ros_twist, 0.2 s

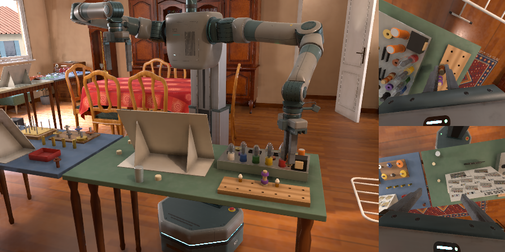R 512 -103 1236, 0 0 -100, 0 100 0, 128. L 434 703 926, 0 1 -100, 67 74 1, 21. Base. Camera 1523 1029 1394, -78 -56 -29, -58 81 -2

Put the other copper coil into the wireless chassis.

right_twist: {linear: {x: 0.000, y: 0.000, z: 0.000}, angular: {x: 0.00, y: 0.00, z: 0.00}}
right_gripper: {position: 0.128}
left_twist: {linear: {x: -0.137, y: -0.108, z: 0.142}, angular: {x: -0.01, y: 0.01, z: 0.18}}
left_gripper: {position: 0.000}
cmd_vel: {linear: {x: 0.000, y: 0.000}, angular: {z: 0.00}}
